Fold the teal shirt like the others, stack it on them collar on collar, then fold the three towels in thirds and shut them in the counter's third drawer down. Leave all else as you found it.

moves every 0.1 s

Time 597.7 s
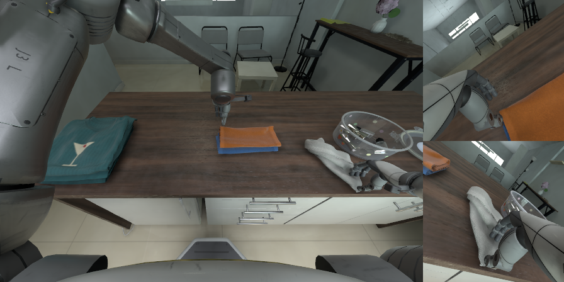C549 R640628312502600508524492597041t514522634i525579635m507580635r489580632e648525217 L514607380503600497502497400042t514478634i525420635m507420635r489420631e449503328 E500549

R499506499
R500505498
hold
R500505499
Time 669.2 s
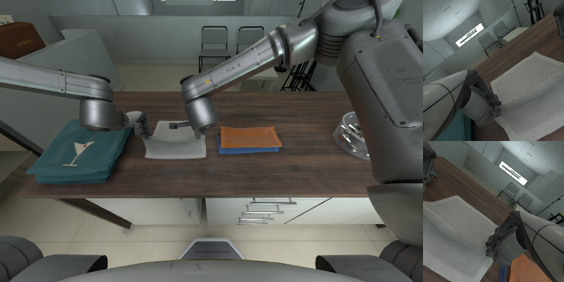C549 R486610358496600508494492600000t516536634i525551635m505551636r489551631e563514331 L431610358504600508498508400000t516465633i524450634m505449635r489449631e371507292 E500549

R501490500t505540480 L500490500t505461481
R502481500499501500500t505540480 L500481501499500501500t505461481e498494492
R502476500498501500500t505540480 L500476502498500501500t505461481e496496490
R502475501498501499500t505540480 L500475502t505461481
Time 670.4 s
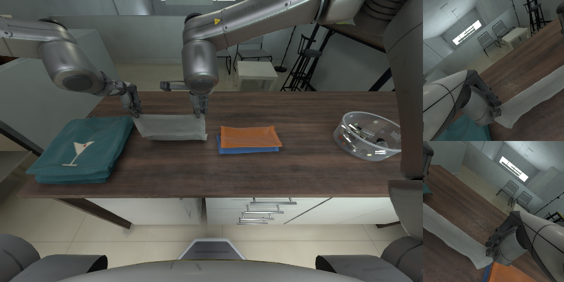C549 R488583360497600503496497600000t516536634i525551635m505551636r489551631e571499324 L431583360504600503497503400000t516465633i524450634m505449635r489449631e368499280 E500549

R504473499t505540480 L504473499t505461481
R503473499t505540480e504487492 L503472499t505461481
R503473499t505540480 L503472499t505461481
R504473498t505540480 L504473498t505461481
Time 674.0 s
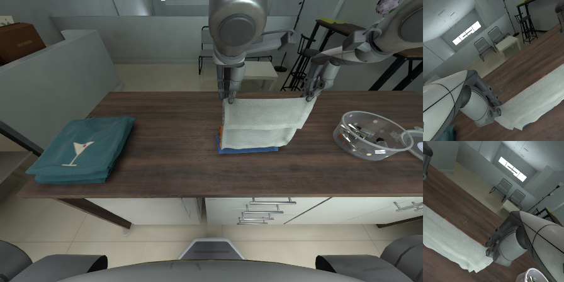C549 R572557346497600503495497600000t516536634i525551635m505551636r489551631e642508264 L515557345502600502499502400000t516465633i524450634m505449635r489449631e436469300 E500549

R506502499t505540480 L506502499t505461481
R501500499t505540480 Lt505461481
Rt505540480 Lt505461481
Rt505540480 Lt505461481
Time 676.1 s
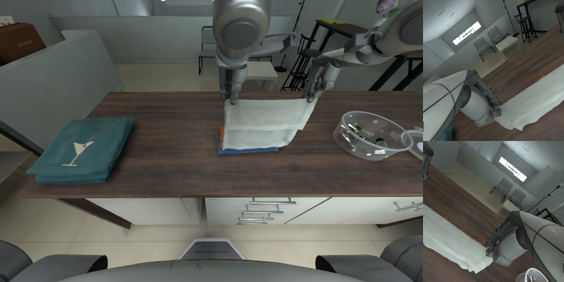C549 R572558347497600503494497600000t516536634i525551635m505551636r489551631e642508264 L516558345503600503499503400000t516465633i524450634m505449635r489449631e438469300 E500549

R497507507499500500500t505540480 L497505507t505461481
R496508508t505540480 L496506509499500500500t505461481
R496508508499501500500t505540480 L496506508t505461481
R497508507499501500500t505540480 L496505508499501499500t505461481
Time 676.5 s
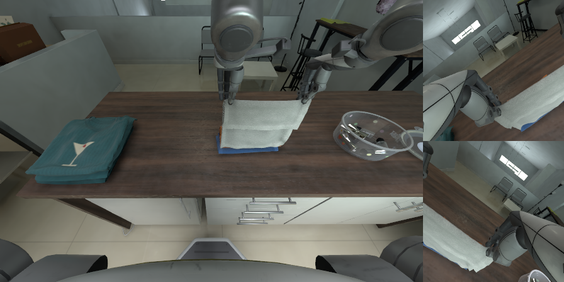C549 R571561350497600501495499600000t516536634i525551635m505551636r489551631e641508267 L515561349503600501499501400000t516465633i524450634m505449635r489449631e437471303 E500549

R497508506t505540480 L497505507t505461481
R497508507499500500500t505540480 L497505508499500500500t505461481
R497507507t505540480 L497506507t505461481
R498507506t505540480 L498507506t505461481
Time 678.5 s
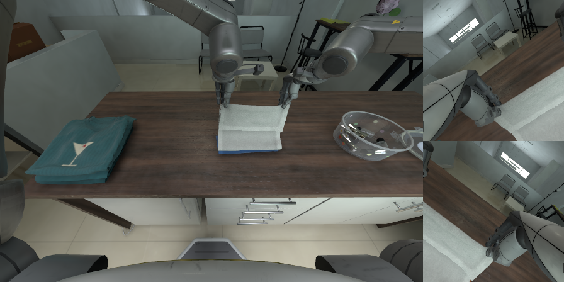C549 R571582372497600500495500600000t516536634i525551635m505551635r489551631e635512286 L514580371503600500499500400000t516465633i524450634m505449635r489449631e441486317 E500549

R499512513t505540480 L498512513t505461481e504514510
R499512512t505540480 L499512512t505461481e504514509
R499511512t505540480 L499511512t505461481e504513509
R499510511t505540480 L499511512t505461481
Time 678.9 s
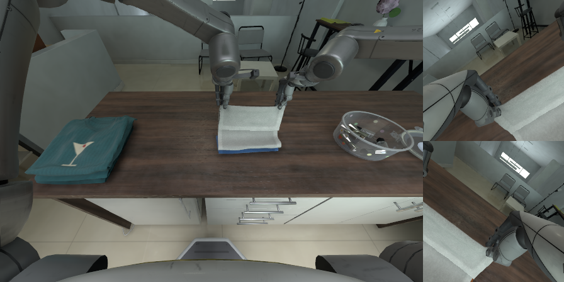C549 R571587378497600500495500600000t516536634i525551635m505551635r489551631e632514291 L514585377503600500499500400000t516465633i524450634m505449635r489449631e442491320 E500549

R499511511t505540480 L498511511t505461481
R499511511t505540480 L498511510t505461481
R499508509t505540480 L499508509t505461481
R499504504t505540480 L499504504t505461481
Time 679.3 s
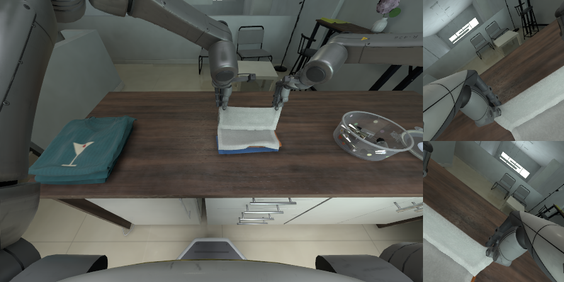C549 R571591382497600500495500600000t516536634i525551635m505551635r489551631e631516295 L514590381503600500499500400000t516465633i524450634m505449635r489449631e443495323 E500549

Rt505540480 L499500500t505461481
Rt505540480 Lt505461481
Rt505540480 Lt505461481
Rt505540480 Lt505461481
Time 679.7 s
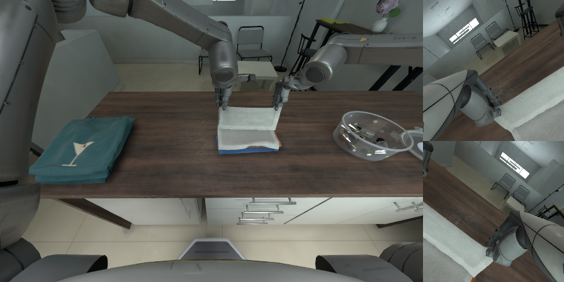C549 R571591383497600500495500600000t516536634i525551635m505551635r489551631e631516295 L514590382503600500499500400000t516465633i524450634m505449635r489449631e443495323 E500549

Rt505540480 Lt505461481
Rt505540480 Lt505461481
Rt505540480 Lt505461481
Rt505540480 Lt505461481
Rt505540480 Lt505461481
Rt505540480 Lt505461481
Rt505540480 Lt505461481
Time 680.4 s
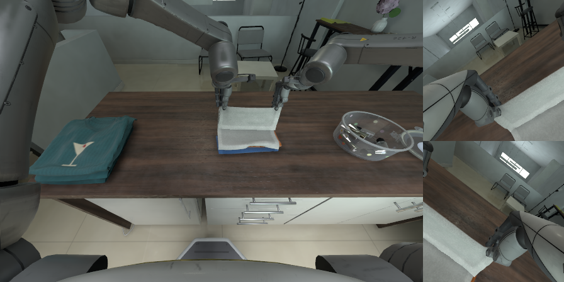C549 R571591383497600500495500600000t516536634i525551635m505551635r489551631e631516295 L514590382503600500499500400000t516465633i524450634m505449635r489449631e443495323 E500549

R499498501499500500500t505540480 L499499502499501500500t505461481
R499497504498500499500t505540480 L499498506497501500500t505461481
R499497507497501499500t505540480 L498498508497500499500t505461481
R498497507496501500500t505540480 L498499508497500499500t505461481
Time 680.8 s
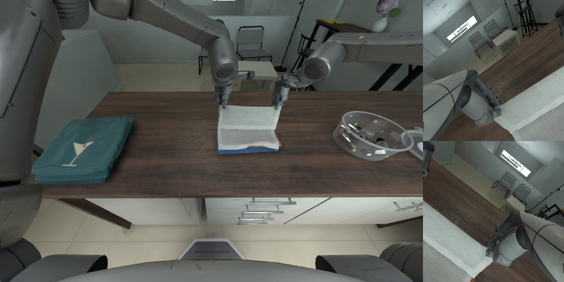C549 R571591384497600498495502600000t516536634i525551635m505551635r489551631e629517297 L514589383503600497498498400000t516465633i524450634m505449635r489449631e442498324 E500549

R498499499t505540480 L499500500498500500500t505461481
R499501490499500500500t505540480 L499502490t505461481
R500501484t505540480e502497496 L499502484499500500500t505461481
R500501483t505540480 L499502483t505461481
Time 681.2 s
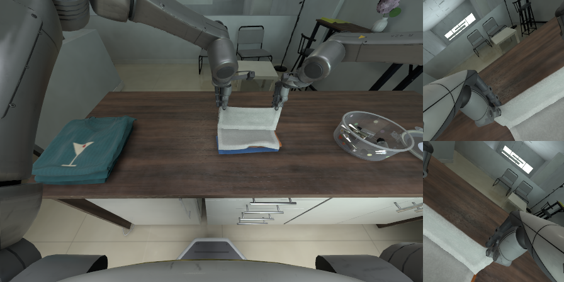C549 R571592382497600495496505600000t516536634i525551635m505551635r489551631e630516296 L514590382503600495498495400000t516465633i524450634m505449635r489449631e442498324 E500549

R499502485t505540480 L499503484t505461481
R499503486t505540480 L499505486t505461481
R499503485t505540480 L499506486501500500500t505461481
R499503485t505540480 L499506485t505461481
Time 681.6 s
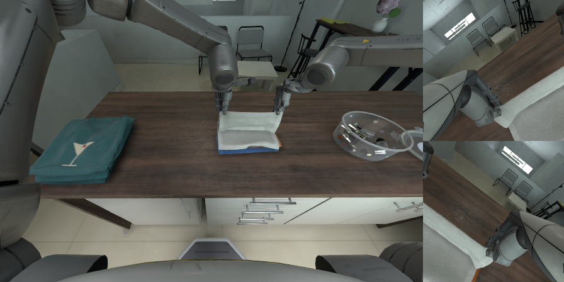C549 R571593376497600495496505600000t516536634i525551635m505551635r489551631e632516293 L514593376503600495498495400000t516465633i524450634m505449635r489449631e442496323 E500549

R499502485501500500500t505540480 L499505484t505461481
R499502485t505540480 L499505485t505461481e506496497
R499504484t505540480 L499506485501500500500t505461481e508496497
R499507485501500500500t505540480 L499507485502500500500t505461481e507498499
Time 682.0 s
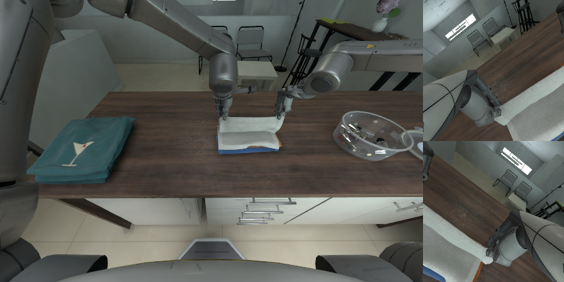C549 R571595370497600496496504600000t516536634i525551635m505551635r489551631e634515290 L514595370503600496499496400000t516465633i524450634m505449635r489449631e445493322 E500549

R499509485502500500500t505540480 L499509485t505461481
R499509485t505540480 L499509485502500500500t505461481
R499509485501500500500t505540480 L499509484502500500500t505461481
R499509485502500500500t505540480 L499509484502500500500t505461481
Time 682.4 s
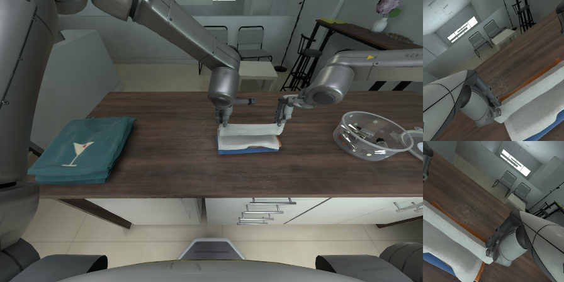C549 R571599364497600498496501600000t516536634i525551635m505551635r489551631e636517287 L514600364503600499498499400000t516465633i524450634m505449635r489449631e447492321 E500549

R499509486502500500500t505540480 L499510486502500500500t505461481
R499510488502500500500t505540480 L499511488502500501500t505461481
R499512490503500500500t505540480 L499512490503500501500t505461481
R499512490503500500500t505540480 L499512490503500500500t505461481
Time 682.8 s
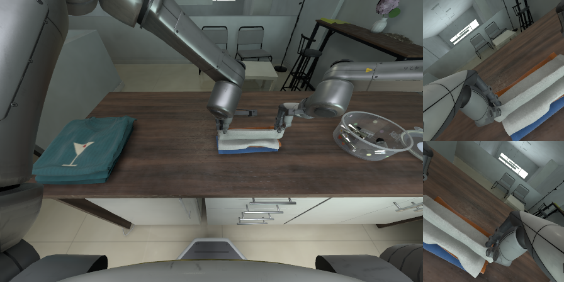C549 R571604360497600502496498600000t516536634i525551635m505551636r489551631e638518286 L514604359503600502498502400000t516465633i524450634m505449635r489449631e452493321 E500549

R499511489503500500500t505540480 L499512489503500500500t505461481
R499511489503500499500t505540480 L499511489503500500500t505461481
R499510491t505540480 L499511491t505461481
R499510493502500500500t505540480 L499510494502500500500t505461481
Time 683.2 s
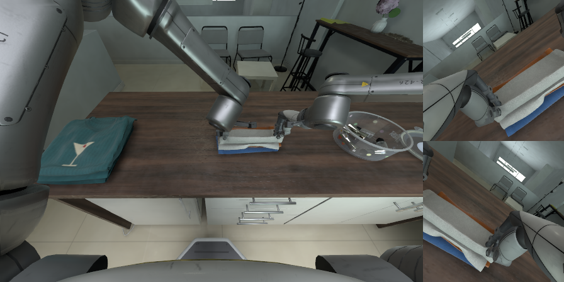C549 R571609356497600506496494600000t516536634i525551635m505551636r489551631e639521285 L514610356503600506498506400000t516465633i524450634m505449635r489449631e456495322 E500549

R499510495t505540480e499503503 L499510495502500500500t505461481
R499509495502500500500t505540480 L499509494502500500500t505461481e509507502
R498509495t505540480 L499509494502500500500t505461481e509506502
R499508495502500500500t505540480 L499508495502500500500t505461481e507507503
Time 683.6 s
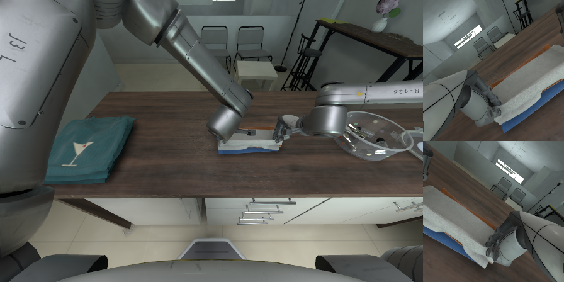C549 R571613355497600509496491600000t516536634i525551635m505551636r489551631e639522286 L514614354503600509498509400000t516465633i524450634m505449635r489449631e459497323 E500549

R499506496t505540480 L499506496t505461481e505506502
Rt505540480 Lt505461481
Rt505540480 L499500499t505461481
Rt505540480 Lt505461481
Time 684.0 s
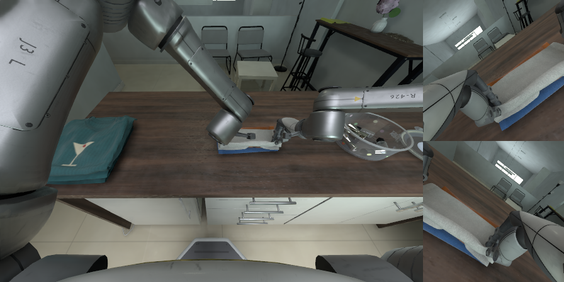C549 R570615354496599510496490599000t516536634i525551635m505551636r489551631e639523286 L514615353503599510498510400000t516465633i524450634m505449635r489449631e460498323 E500549

Rt505540480 Lt505461481
Rt505540480 Lt505461481
R500499498501500500500t505540480 L498500498502500500500t505461481
R500500495504500500500t505540480 L498501496505500500500t505461481
R500501492507500500500t505540480 L499501493507500500500t505461481
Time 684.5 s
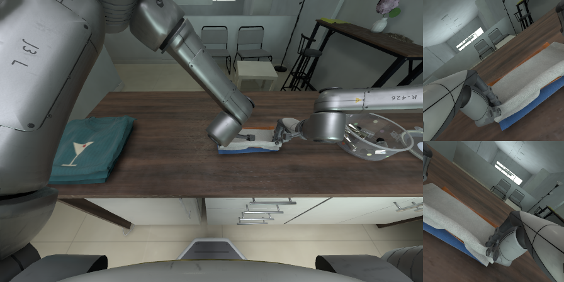C549 R571615353496599512496488599000t516536634i525551635m505551636r489551631e640524285 L514616353503599513498513401000t516465633i524450634m505449635r489449631e462499323 E500549

R499501491509500500500t505540480 L500501492508500500500t505461481
R499500492509500500500t505540480 L499501493509500500500t505461481
R499501492508500500500t505540480 L499502494509500500500t505461481
R499500494507500500500t505540480 L499502494507500500500t505461482
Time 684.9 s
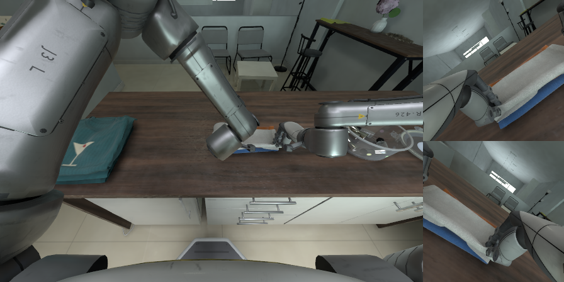C549 R571616351496597524496476597000t516537634i525551635m505551636r489551631e641527283 L514616351503597525498525403000t516465633i524449634m505449635r489449631e468501322 E500549

Rt505539480 Lt505461482
R498499498t505539480 Lt505461481
Rt505539480 Lt505461481
Rt505539480 Lt505461481
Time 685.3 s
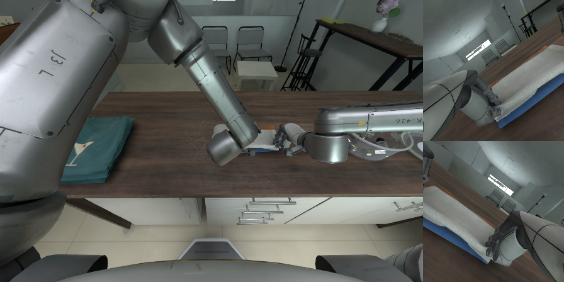C549 R570616350496596527496472596000t516537634i525551635m505551636r489551631e642528283 L514617350503596527498527404000t516464633i525449635m505449635r489449631e469502322 E500549

Rt505539480 Lt505461481
R500499499t505539481 Lt505462482
Rt503531487i495486493m501494495r500505501 Lt503469487i496514492m500506495r500495501
Rt500509497i500506500m502511499r500516502 Lt500490497i500493500m501488500r499483501
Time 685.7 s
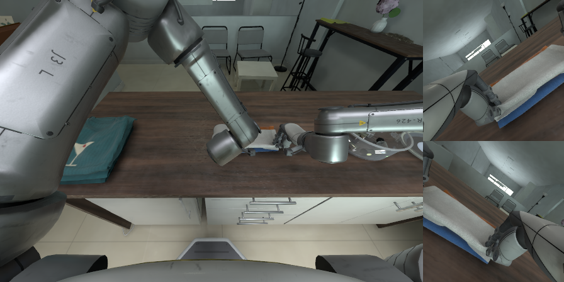C549 R571616350496596527496472596000t516537633i527551635m506553635r489554632e642528282 L514617350503596527498527404000t516464633i525448635m506447635r489446632e469502322 E500549

Rt498488501i500522502m501521500r500529502 Lt498511501i502476501m501479500r500474500
Rt497483501i498526501m500524501r500521500 Lt497517501i500477501m501477500r500479500
Rt497481501i499523499m499520500r500509498 Lt497519502i499477500m500481500r500490499
Rt499492500i499511499m500509500r500504498 Lt499508501i499490500m500490500r500495499
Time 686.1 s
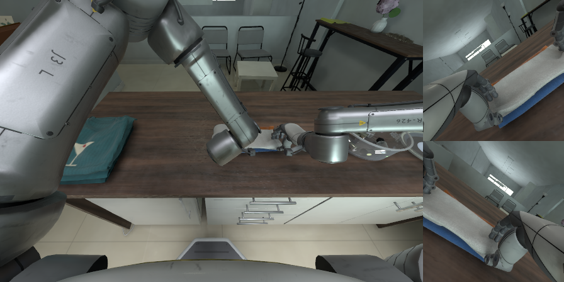C549 R571616350496596527496473596041t514522634i525579635m506580635r489577632e642528282 L514617350503596527498527404042t514479634i525421635m506421635r489423632e469502322 E500549

Lt500501500i500497500m500497500
Ri500499500 Lr500497500
Ri500499500
hold
L499498498
R499498499
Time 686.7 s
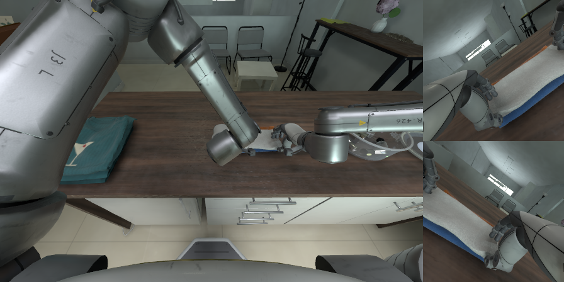C549 R571616350496596527496473596042t514521634i525580635m507580636r489580631e642528282 L514617350503596527498527404042t514478634i525420636m507420635r489420631e469502322 E500549

hold
R499498498
hold
R499498499 L499498499
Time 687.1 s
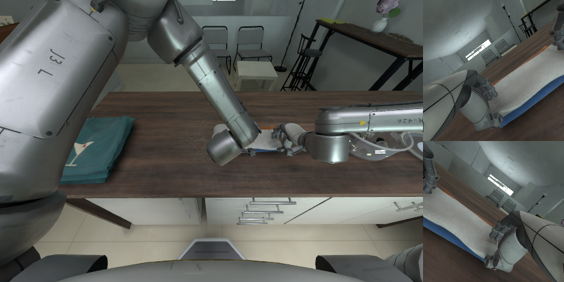C549 R571616350496596527496473596042t514521634i525580635m507580636r489580631e642528282 L514617350503596527498527404042t514478634i525420636m507420635r489420631e469501322 E500549

R499493498 L499493498
R499487497498500500500 L499487496499500499500
R498483496 L499483495497500499500
R498482495497500500500 L499483495497500500500
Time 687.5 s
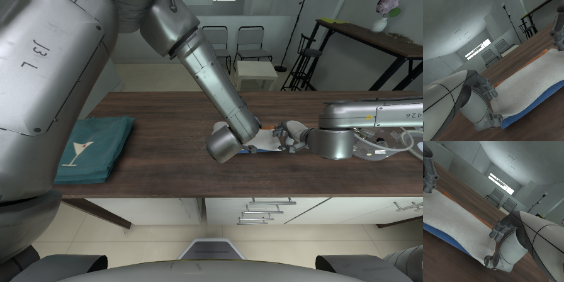C549 R571611349496597526496474597042t514521634i525580635m507580636r489580631e642525280 L514612349504597525499526403042t514478634i525420636m507420635r489420631e467497321 E500549

R499483495497500500500 L499484496497500500500e493485493
R500483496497500500500 L499484496497500500500
R500483497497500500500 L499483496497500500500
R498484497 L499483496497500500500
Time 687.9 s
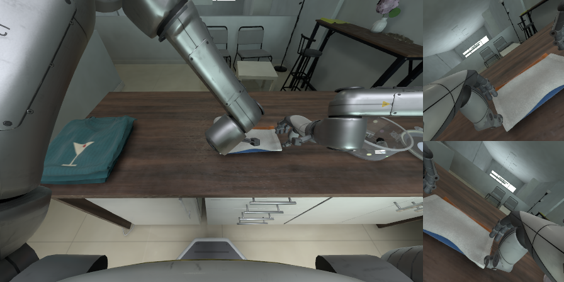C549 R571605348496598521496479598042t514521634i525580635m507580636r489580631e643521276 L514606348504598521499521402042t514478634i525420636m507420635r489420631e463491318 E500549

R498489497499500500500 L499489497
R499495498499500500500 L499495499
hold
hold
